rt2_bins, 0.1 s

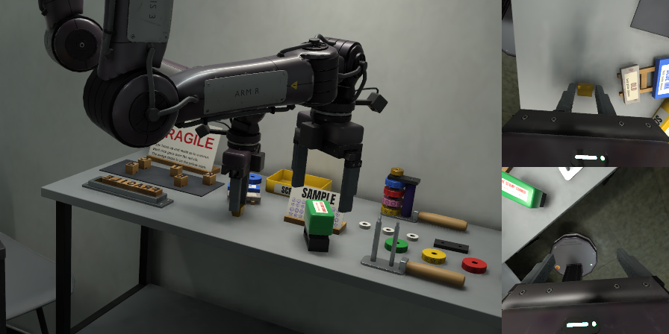R 412 -165 972, 0 0 -100, 0 -100 0, 110. L 475 161 827, 0 0 -100, 78 62 0, 35. Base. Camera -275 -949 1329, 55 78 -30, 83 -55 9

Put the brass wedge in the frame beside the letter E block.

0 128 128 128 128 128 128 0 128 128 128 128 129 128 255 128 128 128
